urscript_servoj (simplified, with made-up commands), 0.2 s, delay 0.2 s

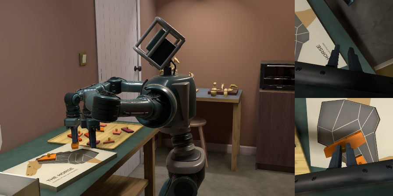R joints 92 1 -96 70 94 -85 62, 483 61 100, 0 0 -100, -14 99 0, 12. L joints 126 72 -118 137 -78 87 -84, 307 262 160, 0 0 -100, -55 83 0, 22. Torso joints 424. Base. Camera -211 1489 616, 22 -96 -20, -98 -22 -2
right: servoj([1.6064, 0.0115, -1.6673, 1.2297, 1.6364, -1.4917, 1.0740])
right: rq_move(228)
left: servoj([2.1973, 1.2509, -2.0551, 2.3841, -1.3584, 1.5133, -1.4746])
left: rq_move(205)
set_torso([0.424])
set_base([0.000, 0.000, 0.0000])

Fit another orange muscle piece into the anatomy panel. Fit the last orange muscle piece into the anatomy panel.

right: servoj([1.5602, -0.0597, -1.6819, 1.1162, 1.6047, -1.4609, 1.0340])
right: rq_move(255)
left: servoj([2.2027, 1.2706, -2.0524, 2.3934, -1.3520, 1.5284, -1.4709])
